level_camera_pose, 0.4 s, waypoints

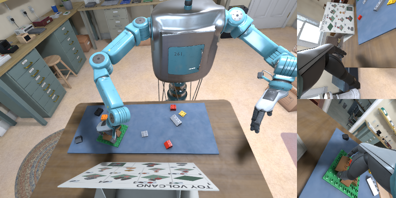R -260 650 355, 0 100 0, -95 0 32, 37, tips 15 13 124, 15 84 125, 7 45 64. L 420 529 328, 20 94 -28, 81 0 58, 96, tips 15 12 123, 21 -106 124, 4 -106 125. Base. Camera 685, -6 73 68, 100 9 0
R435663339500600500405500532037t500500500i500500500m500500500 L605632332520594472581500558096t500500500i500500500m500500500 B500500500

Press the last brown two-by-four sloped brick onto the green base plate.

R435666339503600499405503532022t504542488i504457488m500500499
